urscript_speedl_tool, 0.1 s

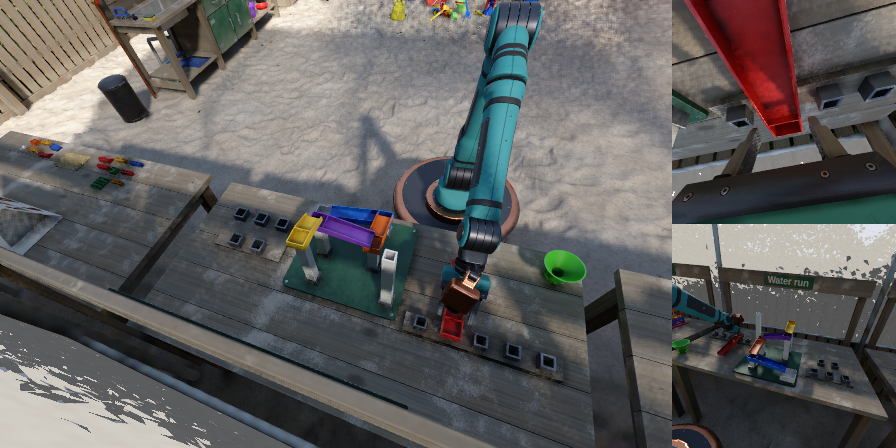R 229 819 278, -23 76 -61, 94 0 -35, 66. Camera 893, -9 81 59, 99 11 0

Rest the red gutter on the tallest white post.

speedl(in_tool([0.000, 0.000, 0.000, 0.00, 0.00, 0.00]), a=5)
rq_move(102)
